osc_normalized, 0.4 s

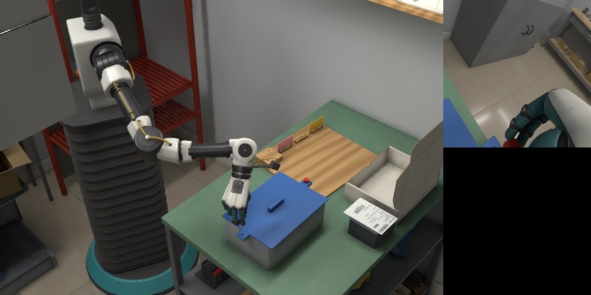R 275 -753 1039, 1 -3 -100, -61 -79 1, 10, tips 15 33 124, 23 58 125, 6 58 125, -10 43 56, -22 42 51. Base. Camera -123 -1918 2321, 22 75 -63, 95 -32 -5

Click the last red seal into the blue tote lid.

[-0.034, -0.057, -0.065, 0.044, 0.015, -0.010, 1.00, 0.000, 0.000, 0.000, 0.000, 0.000, 0.000, 0.000, 0.000, 0.000, 0.000, 0.000, 0.000, 0.000, 0.000, 0.000, 0.000, 0.000, 0.000]
